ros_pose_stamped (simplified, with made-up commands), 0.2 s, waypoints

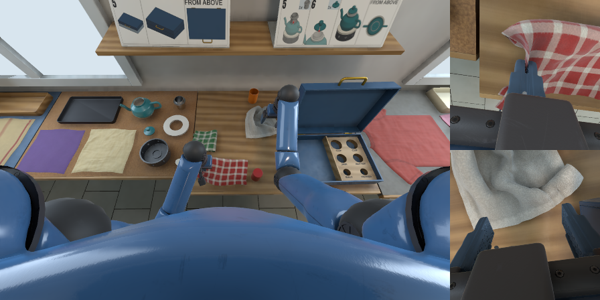R 608 -240 110, 21 0 -98, 0 -100 0, 90. L 363 101 72, 11 -1 -99, 0 -100 1, 2. Base. Head 0 63. Camera 93 0 784, 45 0 -89, 0 -100 0
right_pose: {position: {x: 0.6079, y: -0.2397, z: 0.1102}, orientation: {x: -0.994, y: -0.001, z: -0.106, w: 0.002}}
right_gripper: {position: 0.0896}
left_pose: {position: {x: 0.3628, y: 0.1012, z: 0.0718}, orientation: {x: 0.998, y: 0.000, z: 0.057, w: 0.003}}
left_gripper: {position: 0.0025}
base: {forward: 0.0000, left: 0.0000, turn_left: 0.000}
head: {pan: 0.002, tilt: 1.099}

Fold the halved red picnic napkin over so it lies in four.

right_pose: {position: {x: 0.6081, y: -0.2394, z: 0.1095}, orientation: {x: -0.994, y: -0.008, z: -0.105, w: 0.001}}
left_pose: {position: {x: 0.3629, y: 0.1011, z: 0.0735}, orientation: {x: 0.998, y: -0.001, z: 0.058, w: 0.003}}
left_gripper: {position: 0.0010}
base: {forward: 0.0001, left: -0.0004, turn_left: 0.000}
